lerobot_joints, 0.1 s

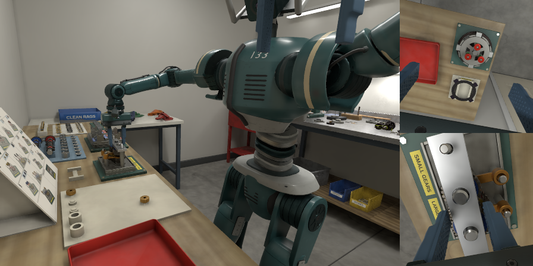R joints 54 87 -67 104 86 -78 106, 368 -474 110, 0 0 -100, 100 1 0, 40. L joints 5 126 29 117 -43 98 -141, 289 300 433, 0 0 -100, 0 100 0, 110. Torso joints 477. Base. Camera 564 515 379, -50 -83 -23, -86 51 3
{"right_j1.pos": 54.5, "right_j2.pos": 87.5, "right_j3.pos": -67.1, "right_j4.pos": 103.7, "right_j5.pos": 85.5, "right_j6.pos": -78.0, "right_j7.pos": 106.0, "right_grip.pos": 37, "left_j1.pos": 4.8, "left_j2.pos": 125.6, "left_j3.pos": 28.9, "left_j4.pos": 117.4, "left_j5.pos": -42.5, "left_j6.pos": 98.4, "left_j7.pos": -140.9, "left_grip.pos": 100, "t1.pos": 476.5, "forward.pos": 0.0, "left.pos": 0.0, "turn_left.pos": 0.0}

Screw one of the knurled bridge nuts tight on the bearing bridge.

{"right_j1.pos": 56.4, "right_j2.pos": 86.7, "right_j3.pos": -65.1, "right_j4.pos": 104.3, "right_j5.pos": 85.9, "right_j6.pos": -82.2, "right_j7.pos": 103.8, "right_grip.pos": 37, "left_j1.pos": 4.8, "left_j2.pos": 125.6, "left_j3.pos": 28.9, "left_j4.pos": 117.4, "left_j5.pos": -42.6, "left_j6.pos": 98.4, "left_j7.pos": -140.9, "left_grip.pos": 100, "t1.pos": 476.5, "forward.pos": 0.0, "left.pos": 0.1, "turn_left.pos": 0.0}
